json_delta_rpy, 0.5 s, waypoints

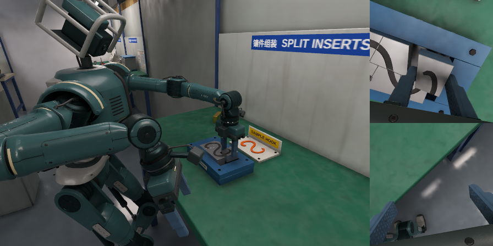R 364 -434 149, 33 -3 -94, -8 -100 0, 108. L 542 -87 80, 1 1 -100, 53 -85 0, 43. Base. Camera 377 -794 514, 0 92 -39, 100 -2 -5

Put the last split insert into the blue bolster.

{"right": {"position": {"x": -0.4, "y": -0.3, "z": 0.0}}, "left": {"position": {"x": -0.6, "y": -0.7, "z": -19.0}, "rotation": {"roll": 0.0, "pitch": 0.1, "yaw": -0.1}, "grip": 0.30}, "base": {"forward": 0.0, "left": -0.1, "turn_left": 0.0}}
